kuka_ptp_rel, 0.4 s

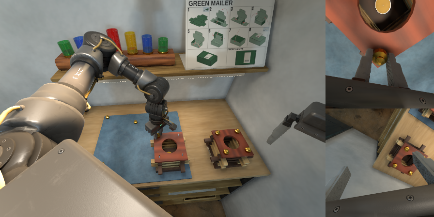R joints 147 20 -125 126 -49 36 -156, 404 -157 468, 0 0 -100, 19 98 0, 110. L joints 97 37 -123 119 -61 -9 -117, 432 265 170, 0 0 -100, -97 26 0, 24. Torso joints 925. Base. Head 32 46. Camera 119 42 762, 59 37 -72, 53 -85 0

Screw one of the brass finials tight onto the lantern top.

R: PTP_REL {A1 -0.23, A2 -0.07, A3 -0.06, A4 0.06, A5 0.07, A6 -0.29, A7 0.07}
L: PTP_REL {A1 0.59, A2 -0.46, A3 -1.55, A4 -0.12, A5 1.41, A6 -0.02, A7 -22.20}
L: GRIP(39.4)
SET_torso({t1 1.7})
